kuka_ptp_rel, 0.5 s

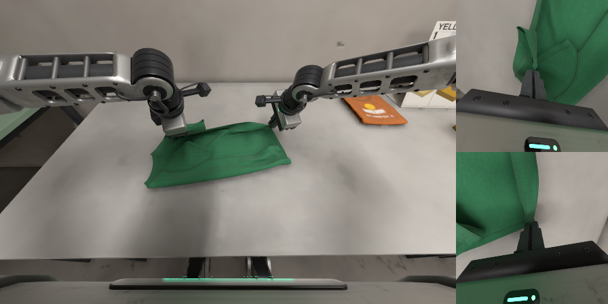R joints 107 37 -124 101 -104 49 -32, 531 -158 40, 41 9 -91, 88 20 42, 4. L joints 92 40 -93 118 -112 88 6, 446 139 90, 37 8 -93, -88 -28 -38, 2. Torso joints 335. Base. Head 0 52. Camera 115 0 402, 62 0 -78, 0 -100 0

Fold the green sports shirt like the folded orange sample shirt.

R: PTP_REL {A1 -3.10, A2 5.52, A3 0.55, A4 8.84, A5 -19.85, A6 -1.20, A7 13.53}
R: GRIP(1.9)
L: PTP_REL {A1 -4.08, A2 -1.65, A3 -5.53, A4 12.11, A5 -14.17, A6 3.80, A7 14.80}
L: GRIP(5.5)
